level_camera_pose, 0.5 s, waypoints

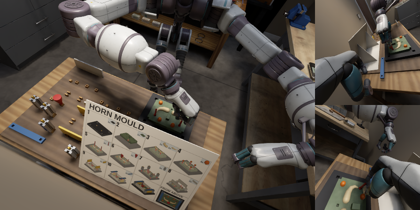R 178 573 324, 6 100 -2, 79 -6 -61, 6, tips 22 39 153, 24 77 155, 9 55 89. L 371 538 147, -13 99 0, 99 13 10, 8, tips 24 -38 133, 26 -79 135, 9 -54 93. Base. Camera 1494, 11 82 56, 99 -13 0
R544643331506600498579494439006t500500500i500500500m500500500 L593635287487599500599513510008t500500500i500500500m500500500 B500500500

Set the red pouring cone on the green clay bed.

R521639335506600497578494437028t500485500i498515500m500500504 Lt500501500
